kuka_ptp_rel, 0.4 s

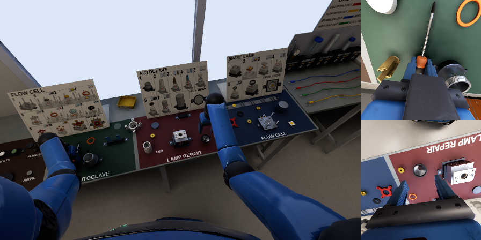R joints -11 28 69 1 -98 -4, 589 -111 135, -1 1 -100, -26 97 1, 70. L joints 48 29 46 0 -76 -32, 422 589 21, 0 0 -100, 27 -96 0, 27. Torso joints 845. Base. Camera 102 3 910, 57 3 -82, 6 -100 0

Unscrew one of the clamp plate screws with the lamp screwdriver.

R: PTP_REL {A1 2.29, A2 4.91, A3 -3.32, A4 9.08, A5 -6.95, A6 19.53}
R: GRIP(66.9)
L: PTP_REL {A1 -0.13, A2 -3.83, A3 18.31, A4 -0.02, A5 -14.41, A6 0.17}
L: GRIP(0.0)
